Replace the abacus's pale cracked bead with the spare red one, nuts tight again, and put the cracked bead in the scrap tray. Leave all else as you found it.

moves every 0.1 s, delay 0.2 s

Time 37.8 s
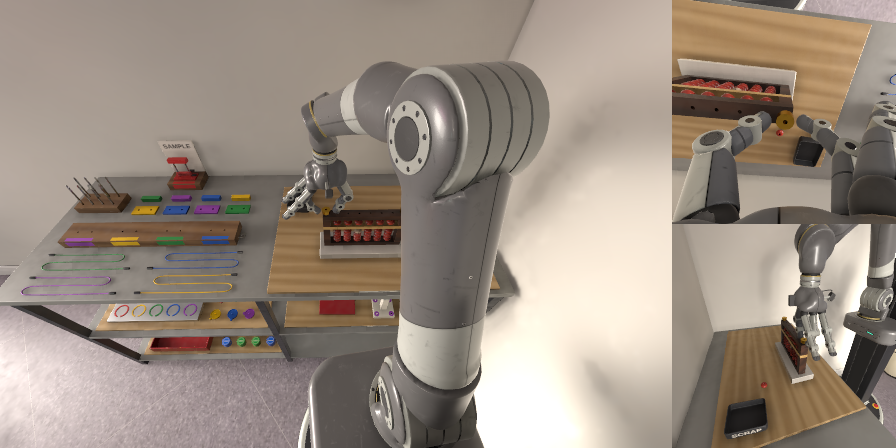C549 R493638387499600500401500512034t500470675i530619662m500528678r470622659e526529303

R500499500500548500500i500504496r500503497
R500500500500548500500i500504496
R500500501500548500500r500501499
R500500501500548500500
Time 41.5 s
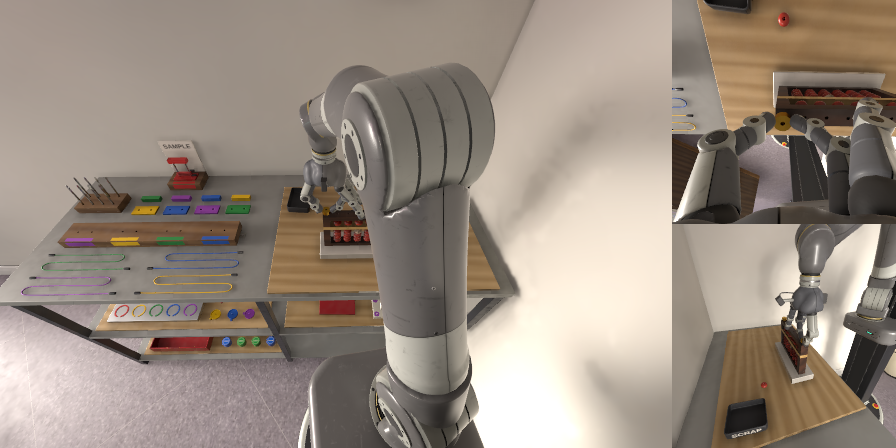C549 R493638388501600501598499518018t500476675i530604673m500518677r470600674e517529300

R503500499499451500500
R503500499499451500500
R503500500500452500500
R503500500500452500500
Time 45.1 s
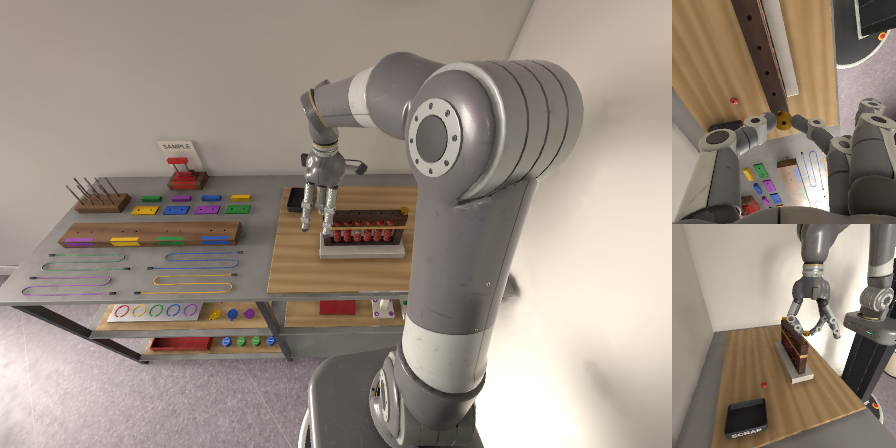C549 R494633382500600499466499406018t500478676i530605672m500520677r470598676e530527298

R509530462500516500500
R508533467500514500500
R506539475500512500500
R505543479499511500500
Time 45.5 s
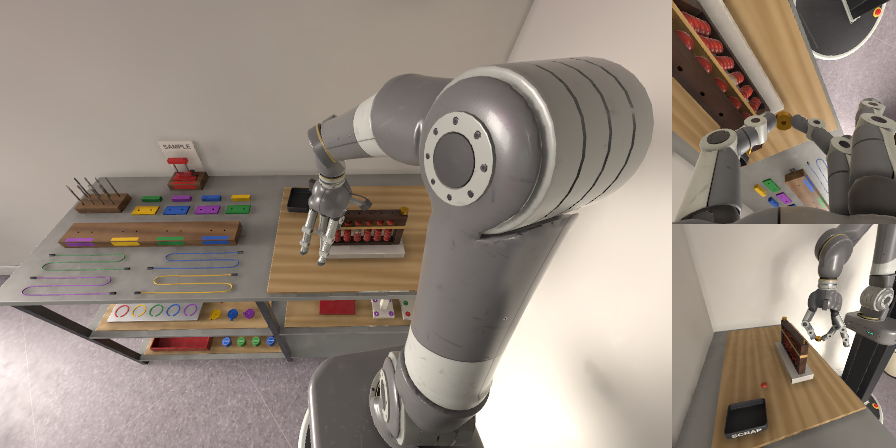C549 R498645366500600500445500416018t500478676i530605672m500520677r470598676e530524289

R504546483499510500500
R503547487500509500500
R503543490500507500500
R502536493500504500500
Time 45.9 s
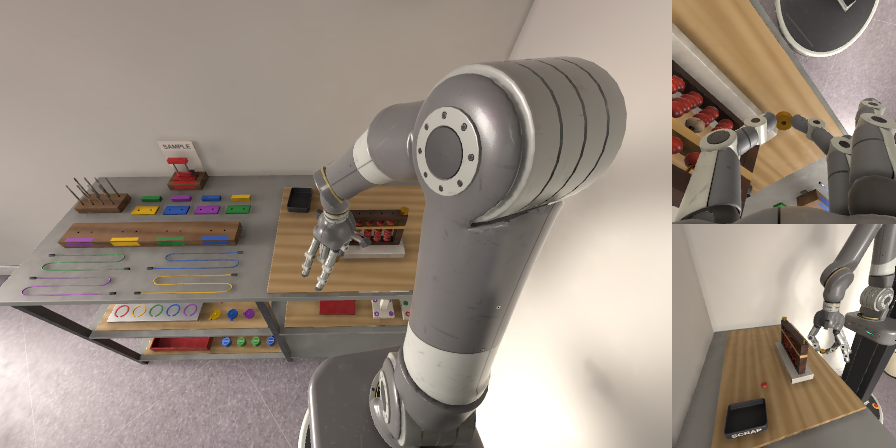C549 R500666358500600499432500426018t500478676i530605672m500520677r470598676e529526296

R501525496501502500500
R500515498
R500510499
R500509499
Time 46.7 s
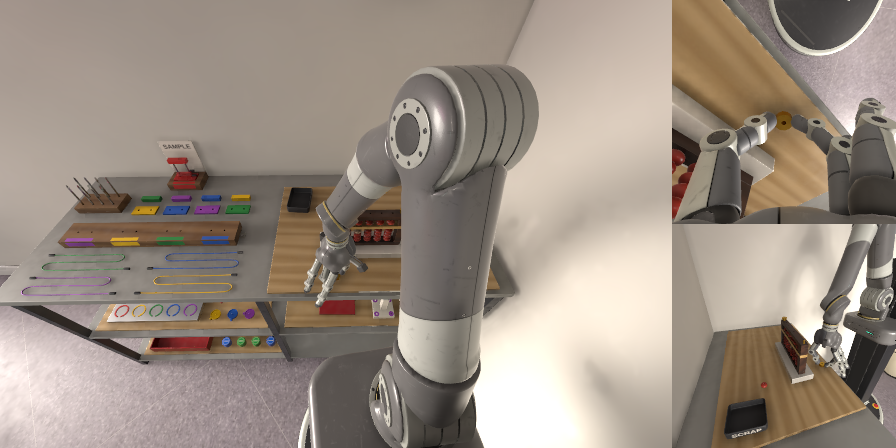C549 R500683356500600500429500429018t500478676i530605672m500520677r470598676e527531308

hold
hold
R501499500t500506498i500502499m500490497
Rt500502499i500501500m500497499
R500499500t500499500m500501500
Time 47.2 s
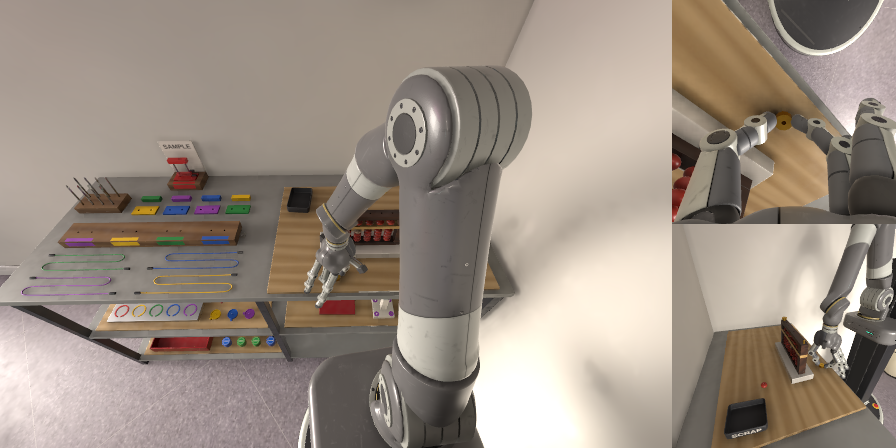C549 R500683356500600500429500429018t500478676i530605672m500520677r470598676e527531309

R500498500t500498500m500502500
R500492500t500497500m500503500
R500484500t500496500m500504500
R500475500500503500500t500495500i500509494m500505500r500513492
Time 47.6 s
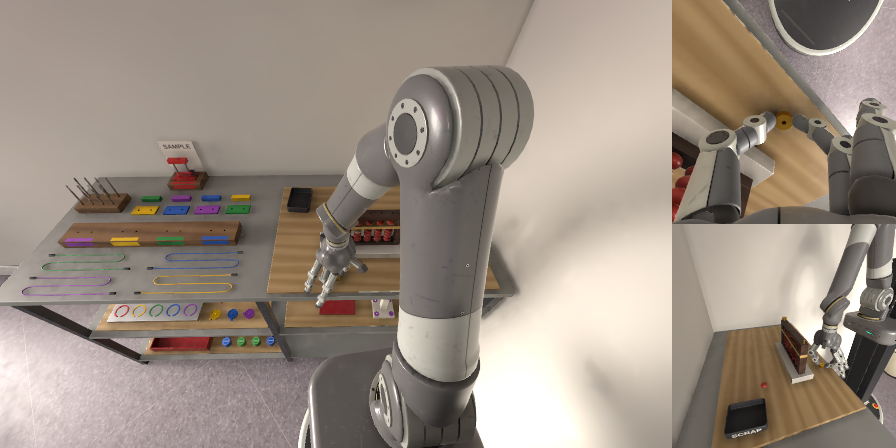C549 R501682356500600500429500429023t500476676i530605672m500522678r470598676e527531307

R502469501500507500500i500515489r500520487
R508462505500520500500t500497500i500512492r500520487
R512457509499533500500r500515489
R514456510499538500500i500506495r500509493
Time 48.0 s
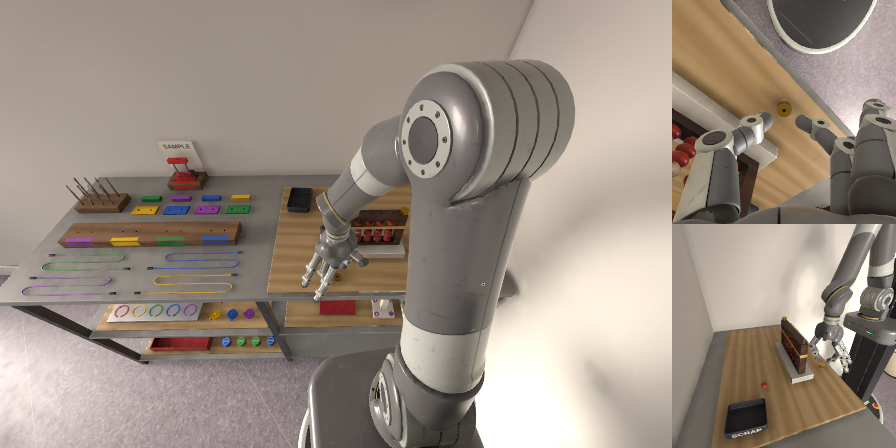C549 R501670356500600500423500436032t500471676i530614666m500527678r470611667e529526295

R514456510499540500500i500505496r500505496
R514455509499540500500r500504496
R515457510500540499500i500505496
R516462511500540499500
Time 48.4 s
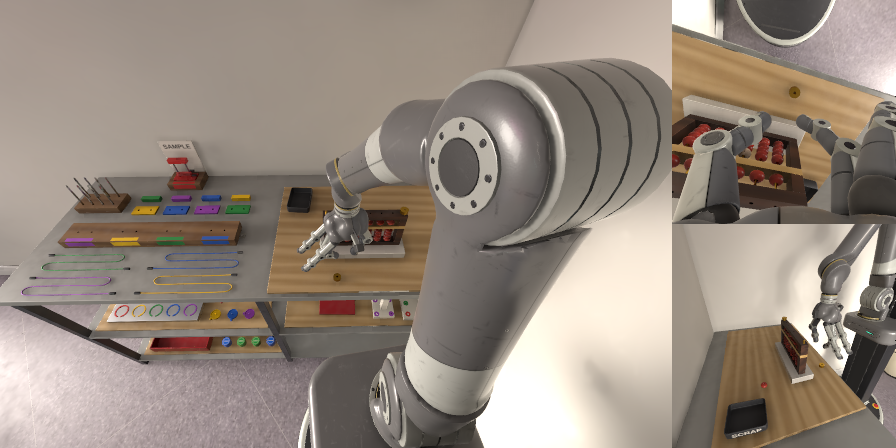C549 R507650361499600500400499490033t500470676i530621661m500527678r470623659e531523282

R517468511499540500500
R518478512499540500500
R519487513499539499500
R519494513500539499500
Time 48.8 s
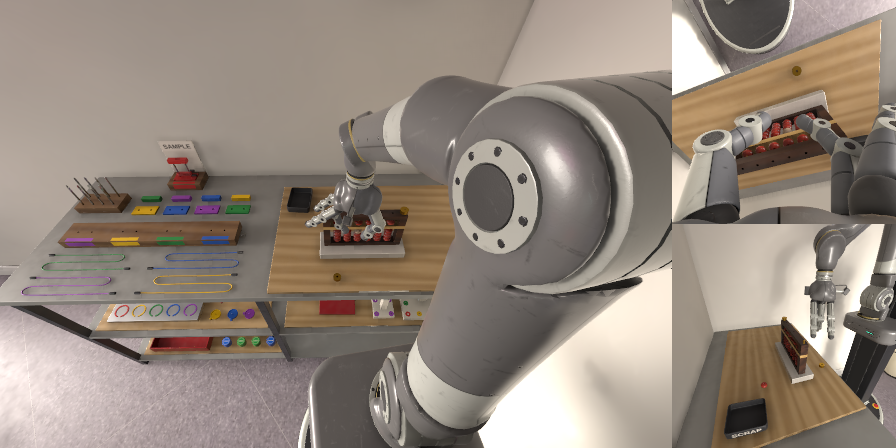C549 R514634365499600500413499550033t500470676i530623659m500527678r470625657e532522278

R520497512500540500500
R520497512500539500500
R520497513500539500500
R520498513500539500500
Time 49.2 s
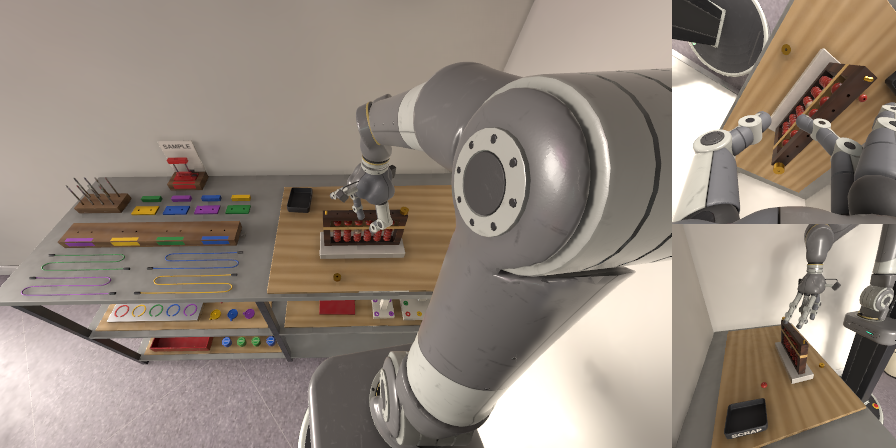C549 R524631371500600500466500594033t500470676i530623659m500527678r470625657e533523281

R520498512500539500500
R520497512500539499500
R520497512500539499500
R520497513501540500500
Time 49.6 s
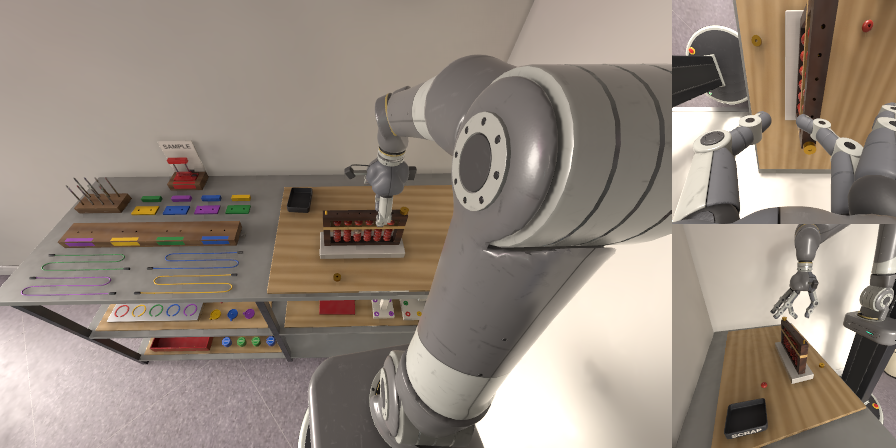C549 R532630376500600499519501598033t500470676i530623659m500527678r470625657e534523286

R520498512501540500500
R520497512500539500500
R520497512500539499500
R520498512500539499500
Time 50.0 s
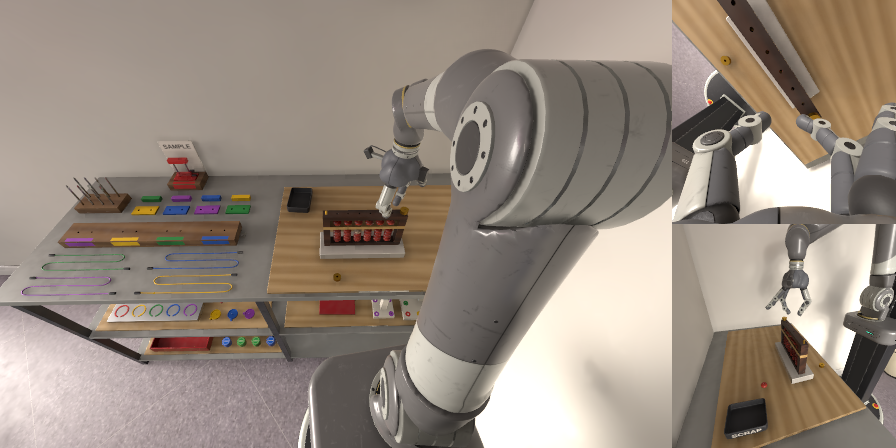C549 R541629382500600500572500569033t500470676i530623659m500527678r470625657e535524291

R519498511500538500500
R517503509500532500500
R512508507500524500500
R506512504501513500500
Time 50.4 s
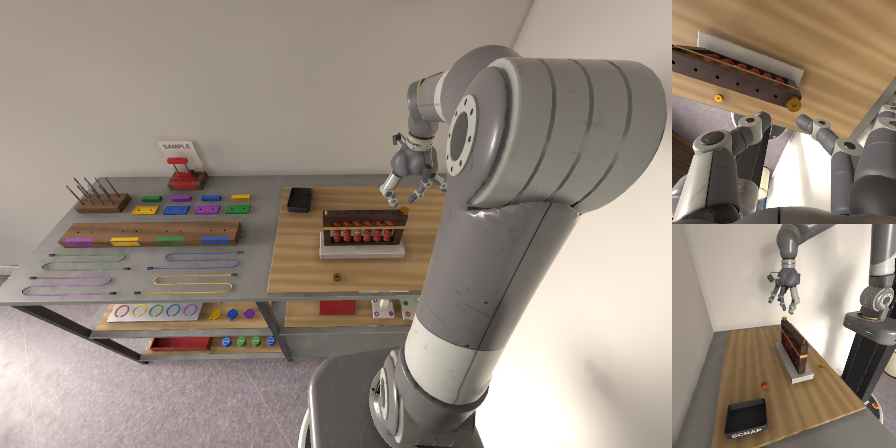C549 R551628387500600499599500512033t500470676i530623659m500527678r470625657e536526296

R502514502501505499500
R501509500
R500503500
hold
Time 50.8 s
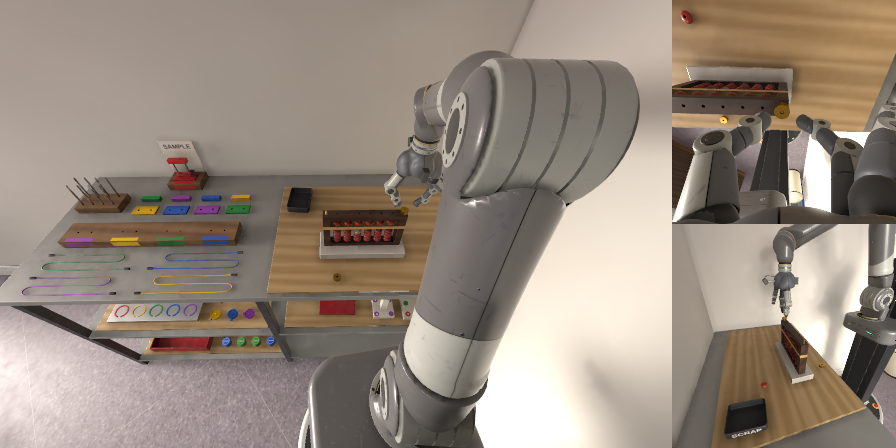C549 R552633389500600500600500499033t500470676i530623659m500527678r470625657e536527299

hold
hold
R499503500500505500500
R498506499500510500500t500504500m500496500
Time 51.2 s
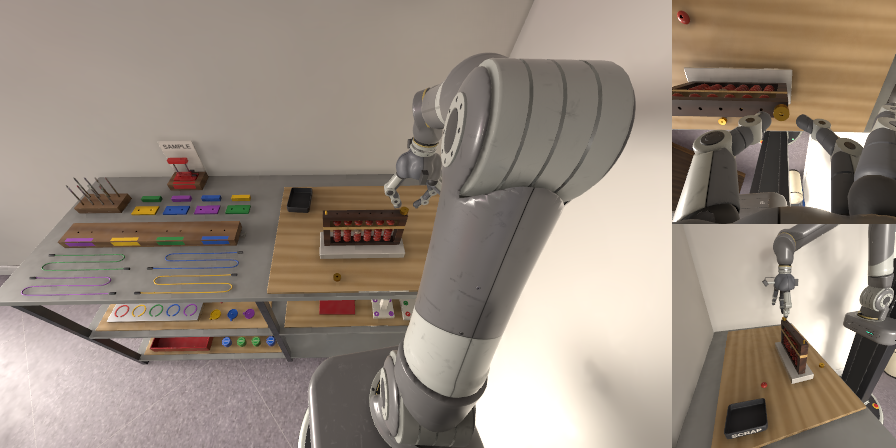C549 R552633389500600500600500499033t500470676i530623659m500527678r470625657e536527299

R498511499500510500500t500505500
R499514500500508500500t500505500m500496500
R500510500t500505500m500496500
Rt500505500m500496500
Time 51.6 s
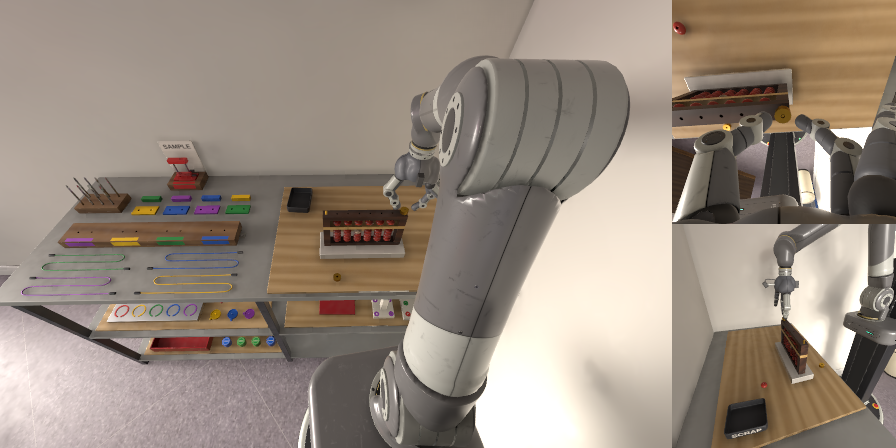C549 R552637388500600500599500486027t500473676i530623659m500524678r470625657e536527300

Rt500501500m500499500
Rt500504498i500500499m500494498r500497503
R501500500500497500500t500508497i500496503m500489496r500493506
R500500500500479500500t500510496i500492506m500486495r500493506
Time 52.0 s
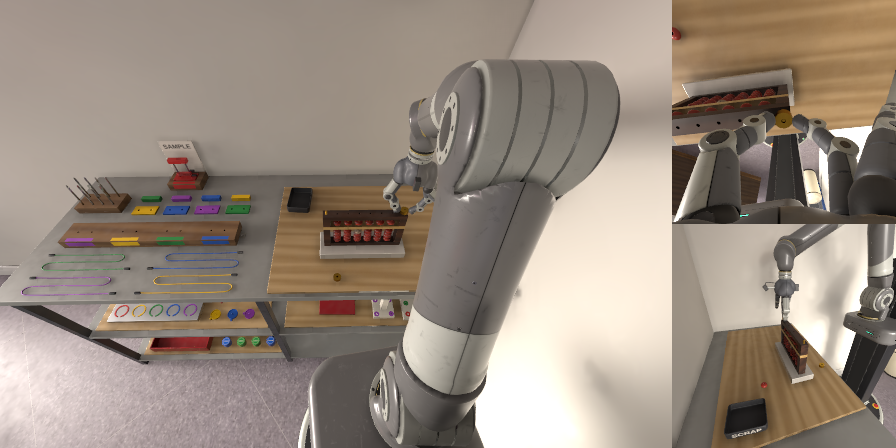C549 R552639388500600500599500484022t500476676i530622659m500521678r470625657e536528300

R500499500500460500500i500493506r500492506
R500499500500453500500t500511496i500495503m500485494r500492506
R500499500500451500500t500512496i500498502m500485494r500492506
R500499500500451500500i500497502r500492505
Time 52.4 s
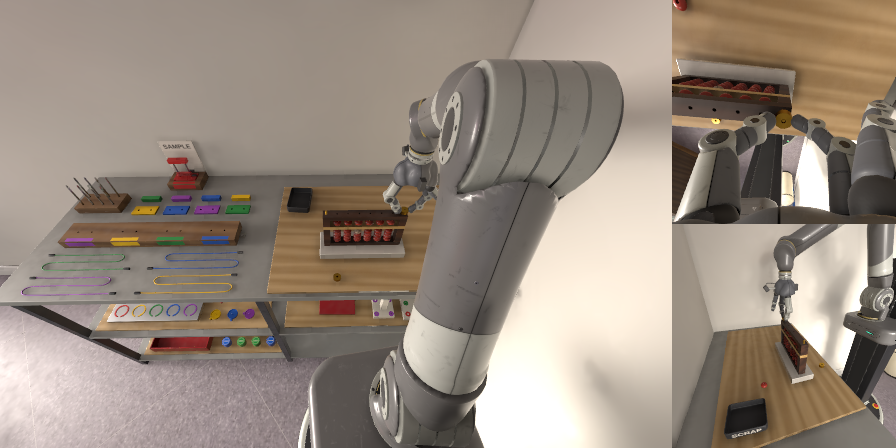C549 R552639388500600500597500525019t500477675i530611668m500520677r470617663e537528300

R500499500500451500500i500493504r500492505
R500499500500451500500i500494503r500492505
R499500500500451500500m500484494r500492505
R499500500500451500500i500495502r500492505
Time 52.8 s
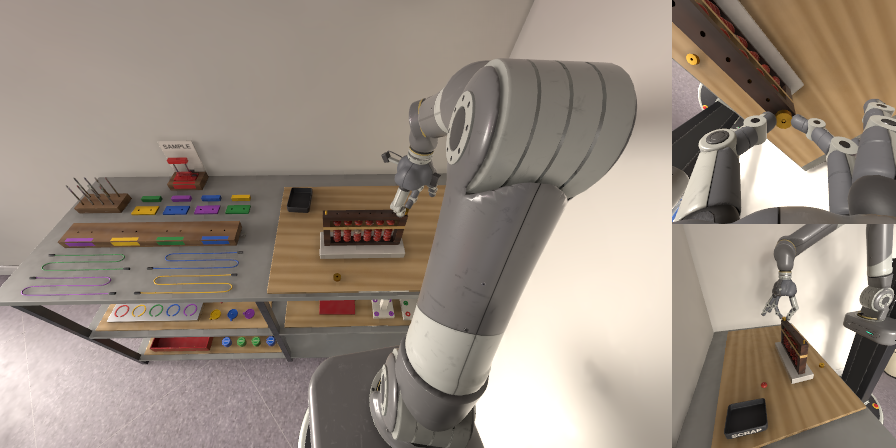C549 R552639389500600500553500585019t500477675i530606671m500520677r470607670e539528300

R499499500500451500500i500494503r500494503
R499499500499452500500i500493503
R499500499499452500500
R499500499500451501500i500496502r500498501
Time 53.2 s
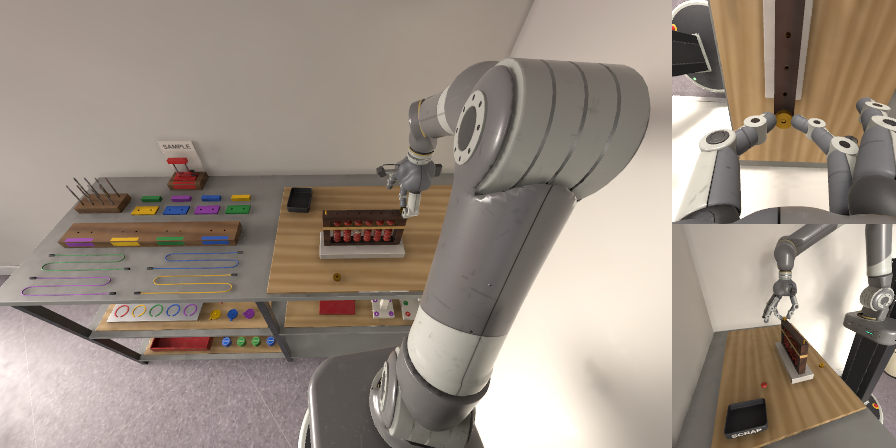C549 R551639389500600500471500596019t500477675i530598675m500520677r470598675e540528300

R499499499500451501500
R499500499500451500500r500497501
R499500499500451500500
R499499499500451500500
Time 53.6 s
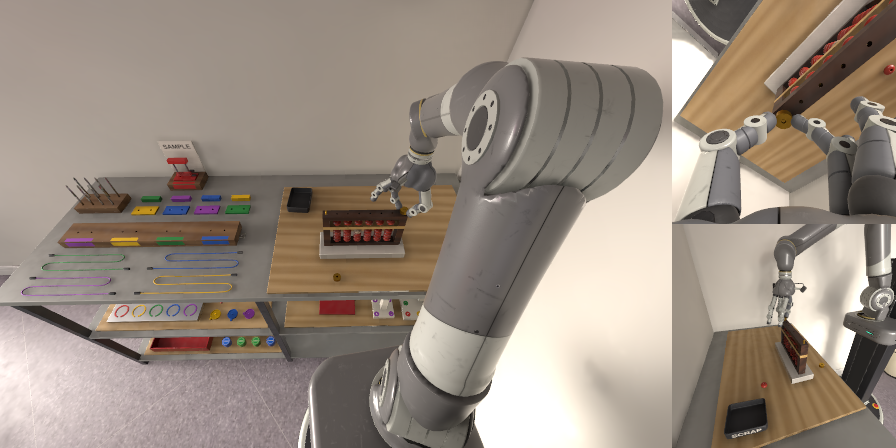C549 R551639388500600500418500557019t500477675i530595676m500520677r470596676e542528299

R499500499500451500500
R499500499500451500500
R499500499500452500500t500508497m500488496
R500500499500452500500t500503499m500496499
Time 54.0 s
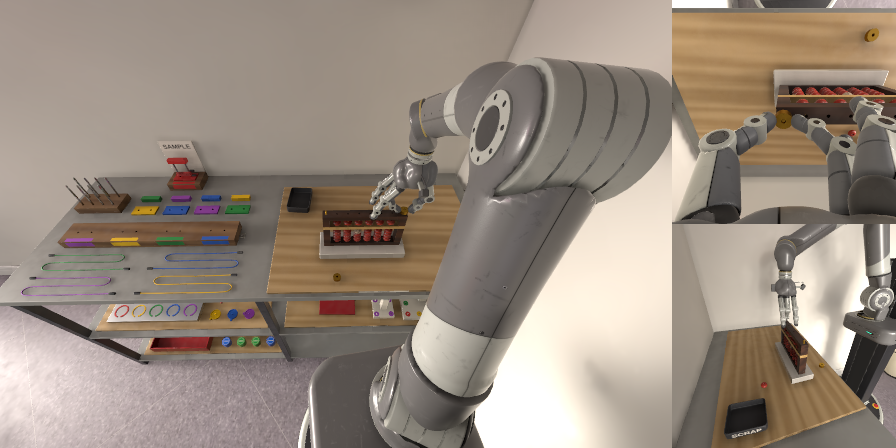C549 R551639388500600500401500484019t500477675i530594677m500520677r470594676e544528299

R500500499500455500500t500499500m500501500
R500500499500472500500t500498500m500502500
R500500499t500497500m500503500
R500500499500499500500t500496500m500504500
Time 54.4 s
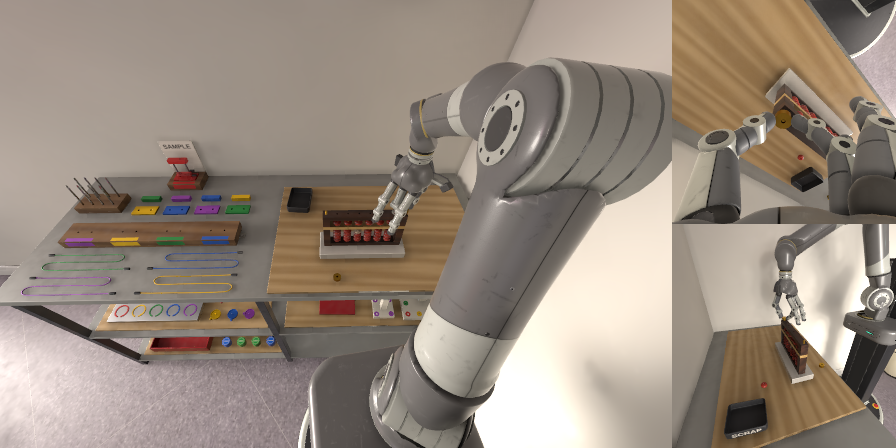C549 R551639388500600500433500425022t500475676i530594677m500521678r470594676e546528299

R500500500500503500500t500496500i500515492m500505500r500515492
R500500500500521500500t500496500i500517491r500520489
R500500500500540500500t500498500i500517490r500522486
R499500500500547500500i500516489m500502501r500517488
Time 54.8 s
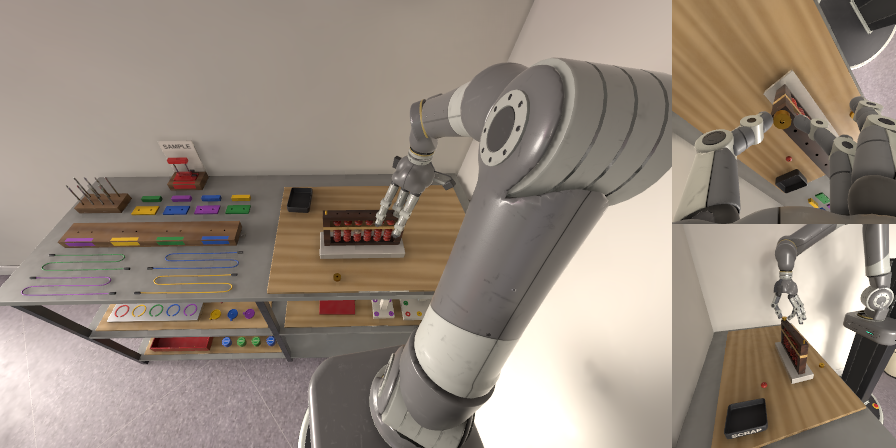C549 R551639388500600500431500427030t500471676i530601673m500525677r470601673e545528299

R500500501500548500500i500514490r500511491
R500499501500549500500i500510492r500507494
R500499501500549500500i500505495r500504497
R500500500500548500500i500503497
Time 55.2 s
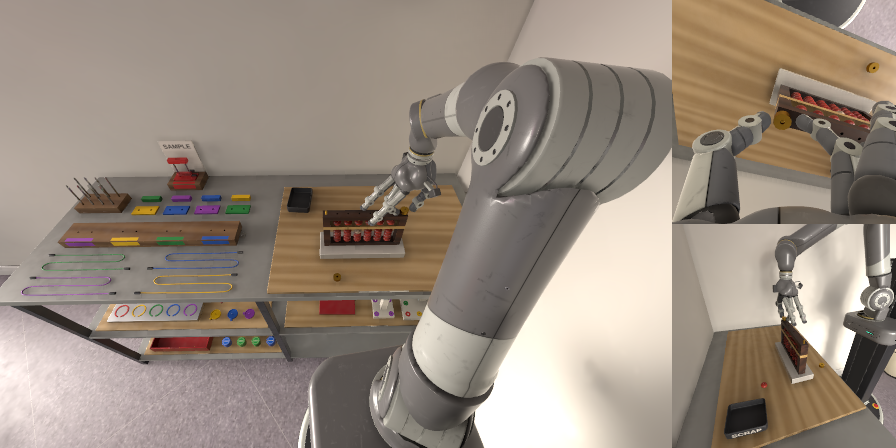C549 R551639388500600500400500501034t500470676i530622659m500528678r470622659e543528299

R500500500500548500500i500504496
R500500500500548500500i500503497
R500500500500548500500i500503497
R500500500500548500500
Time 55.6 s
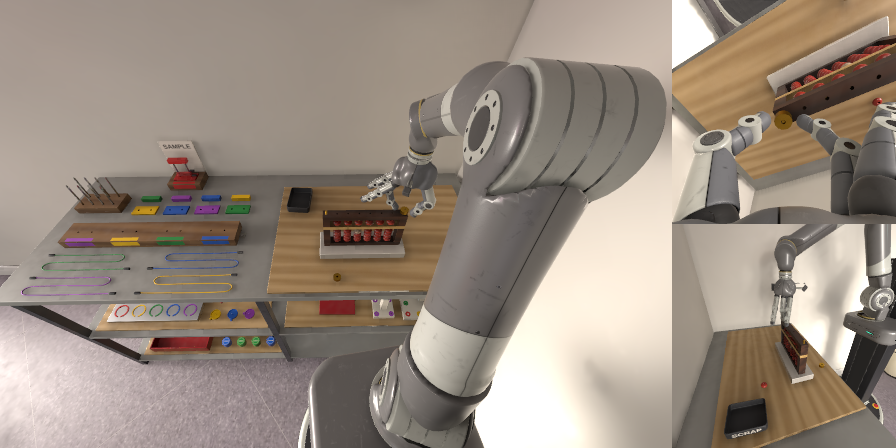C549 R551639388500600500427500569034t500470676i530621660m500528678r470625657e541527299

R500500501500548500500i500503497
R500500501500548500500
R501500500500548500500i500503497e500501500
R501500500500548500500i500503497
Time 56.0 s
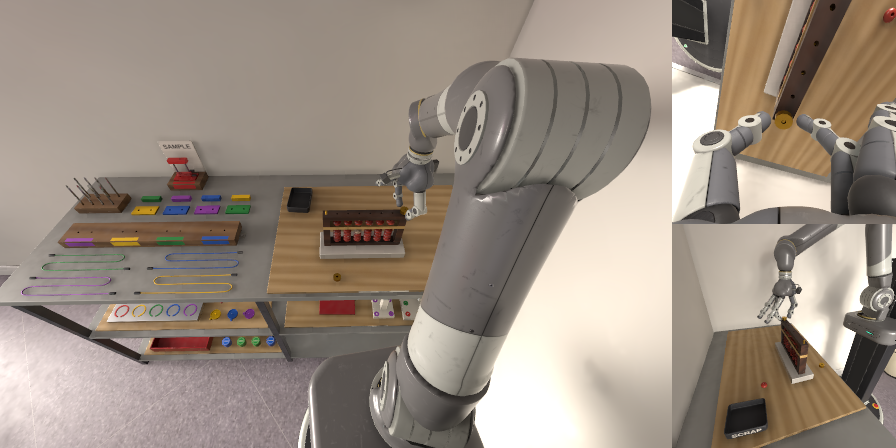C549 R551639389500600500485500599034t500470676i530619662m500528678r470625657e539528300

R501499500500548500500i500506494
R499500500500548500500
R500500500500548500500
R501500499500548500500
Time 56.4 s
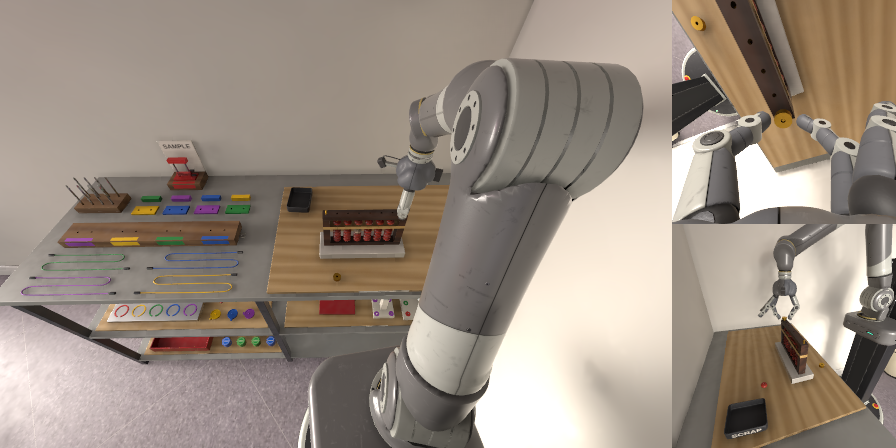C549 R551638389500600500564500577034t500470676i530618663m500528678r470625657e538528300

R501500499500548500500
R500500500500548500500
R500500500500548500500
R500500499500548499500
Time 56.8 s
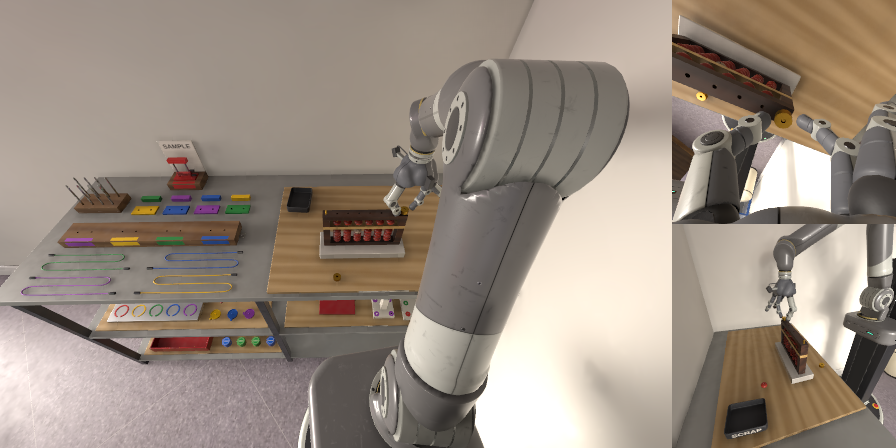C549 R552638389500600500598500522034t500470676i530619662m500528678r470625657e536528301

R500500499500548499500
R500500500500548500500
R500500500500548500500t500501500m500498500
R500500499500548500500t500505500m500494500
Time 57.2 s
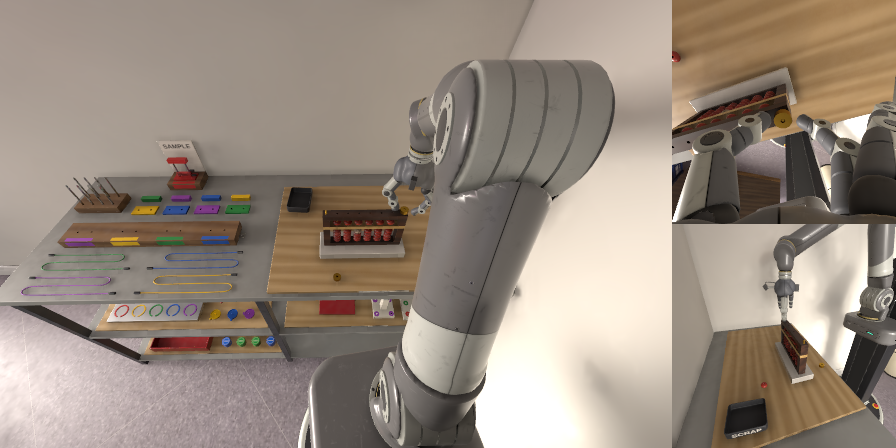C549 R552638388500600500581500442034t500470676i530619662m500528678r470625657e534528301

R499500499500548500500
R499500500500548500500t500505500m500494500
R500500500500548499500t500505500m500495500
R500500499500542499500t500502499i500505495m500496498
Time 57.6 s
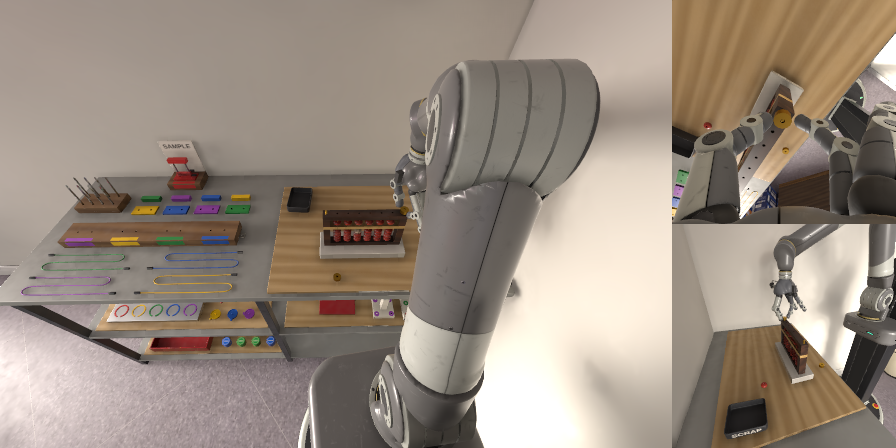C549 R552638388500600500529500404026t500473676i530619662m500523678r470625657e532528301

R500500499500523500500t500506498i500503498m500490496r500497503
Rt500510496i500498501m500485494r500493506
Rt500511496i500495504r500491508
Rt500512496i500492506m500485494r500492506
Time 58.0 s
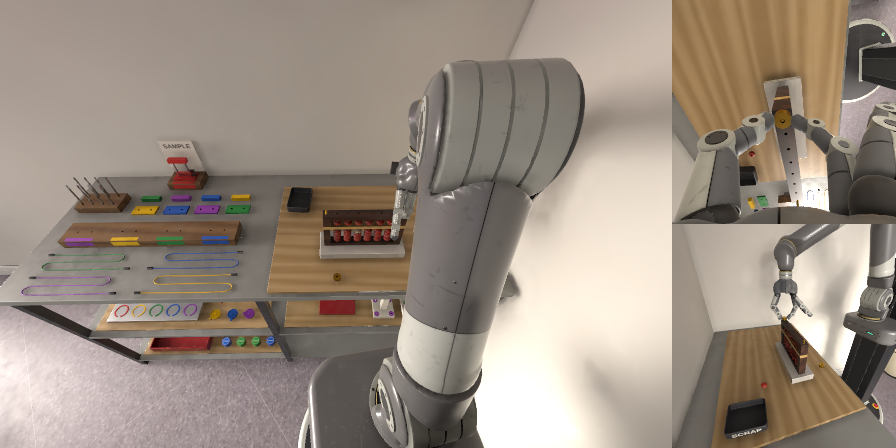C549 R552638388500600500480500402020t500475676i530620662m500519677r470623658e531528301

R501499500500494500500i500492506r500492506
R501499500500475500500i500492505r500493505
R501499500500458500500i500493505r500497502
R501499500500453500500i500493504
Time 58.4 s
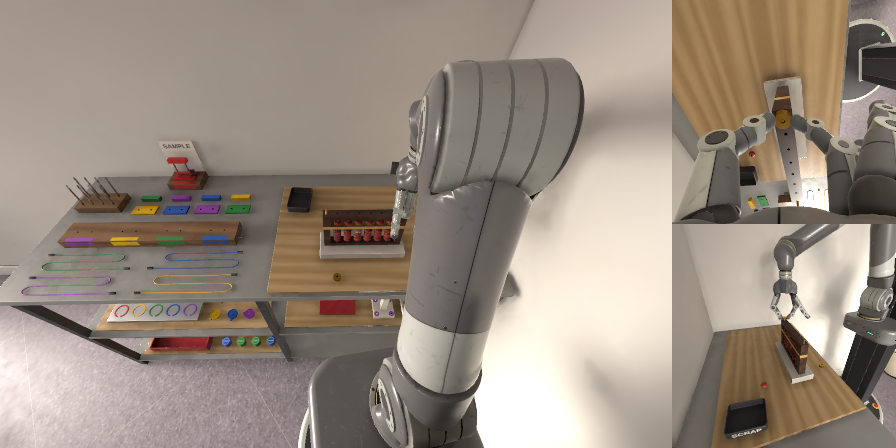C549 R552639388500600500498500400018t500476675i530610668m500518677r470609670e531528301

R501499500500452500500
R500499500500451500500i500498501
R500500500500451500500i500497502
R500500501500452500500i500496502
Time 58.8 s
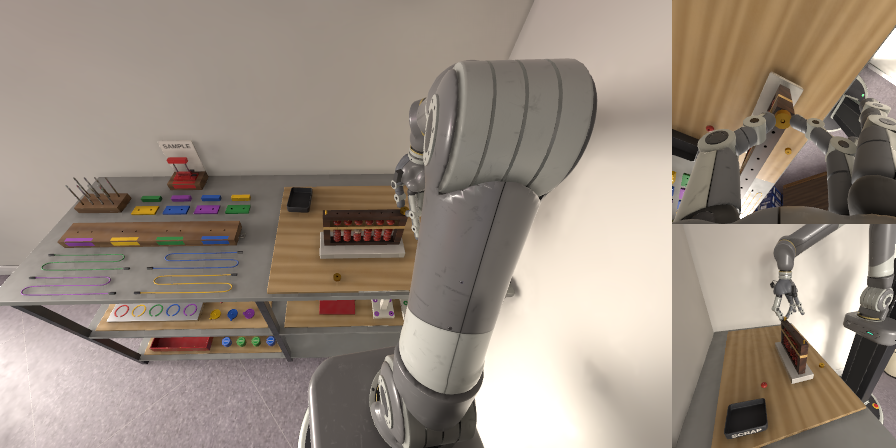C549 R552638388500600500559500419018t500476675i530603673m500518677r470605672e533528301

R500499500500452501500i500497501m500485495
R500499500500452501500
R500500500500452500500i500498501
R499500500500452500500i500496502
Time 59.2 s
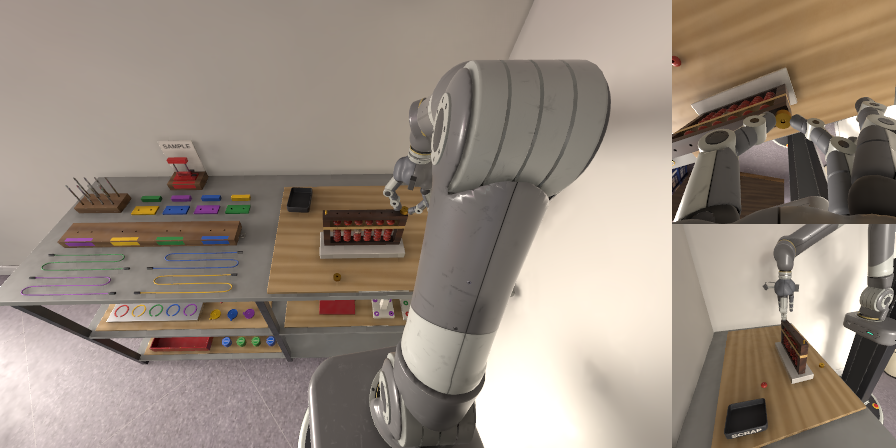C549 R552638388500600500598500481018t500477675i530600674m500518677r470605672e535528300

R499500500500452500500
R499500500500452500500
R499500500500451500500
R499500500500451501500i500498500m500484494
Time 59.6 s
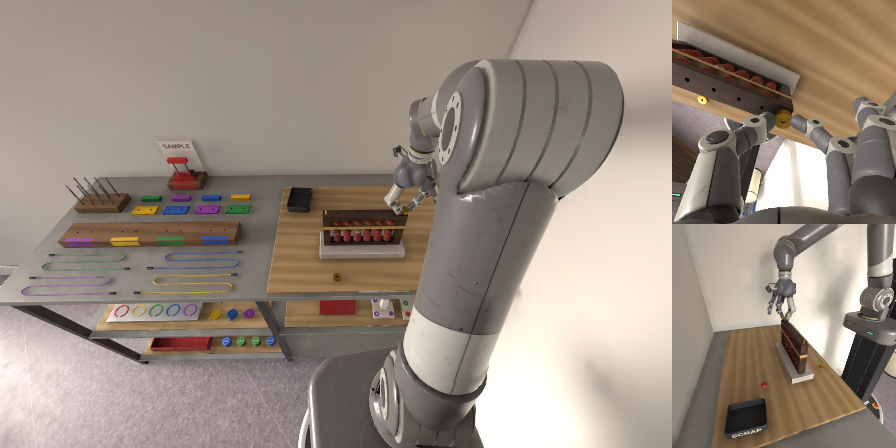C549 R552638389500600500579500561018t500477675i530597676m500519678r470605672e537528300

R499500500500452501500e508500499
R499500500500452500500
R499500499500452500500
R498500499500452500500
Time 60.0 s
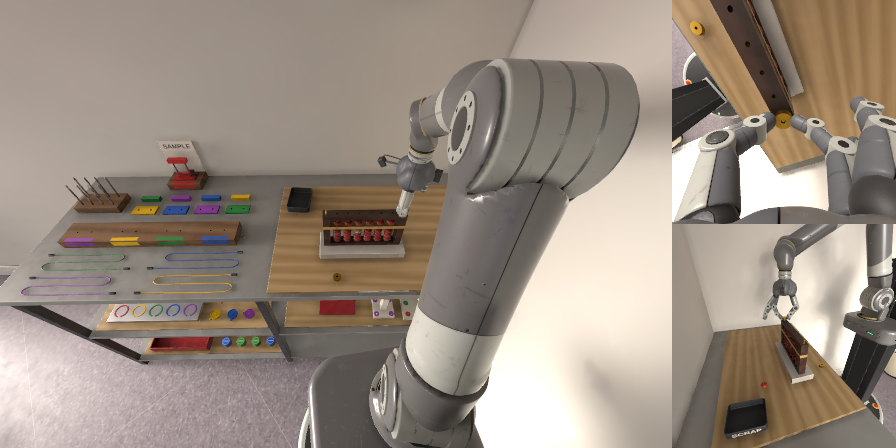C549 R551638389500600500516500599018t500477675i530595676m500519678r470605672e540527300

R499500499500452500500
R499500499499451500500
R499500499499452500500
R500500499500452500500
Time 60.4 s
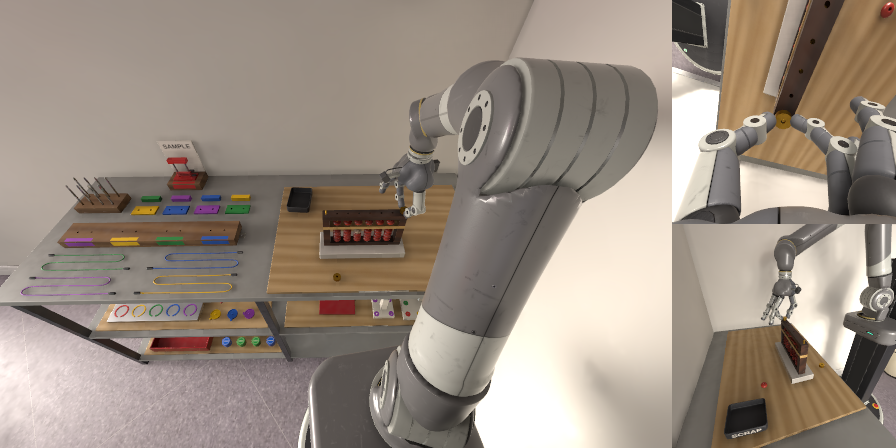C549 R551638389500600500453500588018t500477675i530595676m500519678r470605672e541528300

R500500498500452500500
R500500498500452500500
R500500499500452500500
R500500499500452500500
